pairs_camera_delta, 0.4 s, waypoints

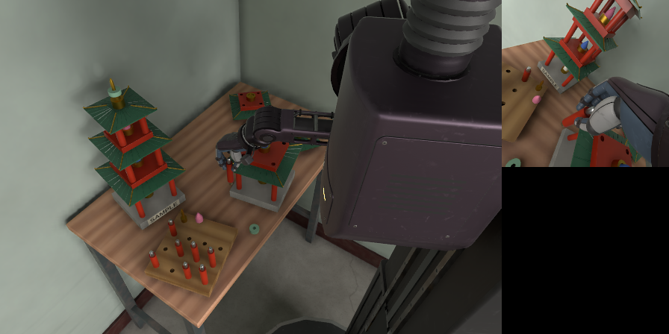R -54 -2 968, -2 67 74, -86 -39 34, 10, tips 12 28 104, 20 49 105, 5 51 105, -8 35 48, -18 34 44. Base. Camera 1703, 0 -68 -74

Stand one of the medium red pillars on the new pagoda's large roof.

position x=+52 y=-133 z=+43 rotation rx=+0.9 ry=+10.8 rz=+11.9 grip=-10 thumb thumb_x=+1 thumb_y=+9 thumb_z=-3 index index_x=-1 index_y=-5 index_z=-2 middle middle_x=+0 middle_y=-6 middle_z=-2 ring ring_x=+0 ring_y=+0 ring_z=+0 little little_x=+0 little_y=+0 little_z=+0 | base forward=+0 left=+0 turn_left=+0.0
